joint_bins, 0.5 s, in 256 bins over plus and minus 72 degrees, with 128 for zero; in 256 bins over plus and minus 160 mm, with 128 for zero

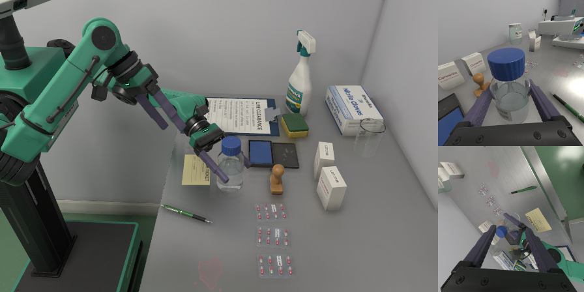R joints 111 53 -67 86 -101 105 158, 510 -232 226, 53 -6 -84, -64 62 -45, 66. L joints 68 -10 -43 43 -131 33 -13, 659 -217 80, 67 -66 -34, -70 -71 0, 69. Torso joints 658. Camera 646 -865 676, -4 78 -62, 100 5 0

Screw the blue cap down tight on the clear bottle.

128 136 130 143 127 124 131 209 132 121 132 105 136 117 113 187 128
